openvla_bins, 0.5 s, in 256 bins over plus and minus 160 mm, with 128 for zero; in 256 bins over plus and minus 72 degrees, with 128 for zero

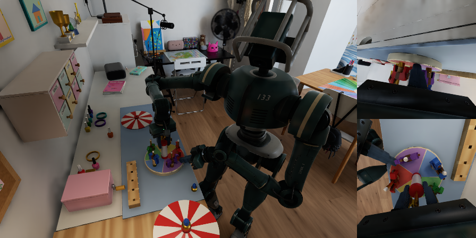R -68 117 920, 1 82 58, -87 29 -39, 33. L 18 195 934, -77 28 57, -37 53 -76, 0. Base. Camera 744, -1 -82 -58

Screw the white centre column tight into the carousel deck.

128 127 127 128 128 128 104 128 128 128 128 128 128 0 128 128 128
